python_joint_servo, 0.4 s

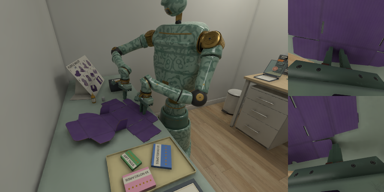R joints 70 46 -96 116 85 -93 104, 386 -190 826, 7 -3 -100, -1 -100 3, 0. L joints 37 15 -57 103 75 -121 103, 396 31 817, 8 -12 -99, 0 -99 12, 20. Torso joints 342. Base. Camera 865 596 1314, -58 -67 -46, -76 65 -1
right.servo_j([1.222, 0.799, -1.669, 2.031, 1.479, -1.615, 1.814])
right.gripper.move(0.000)
left.servo_j([0.644, 0.261, -0.988, 1.806, 1.315, -2.115, 1.802])
left.gripper.move(0.020)
torso.move(0.342)
base.move(0.000, 0.000, 0.000)

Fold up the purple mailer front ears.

right.servo_j([1.135, 0.940, -1.540, 2.068, 1.475, -1.276, 1.535])
left.servo_j([0.635, 0.264, -0.986, 1.799, 1.298, -2.088, 1.780])
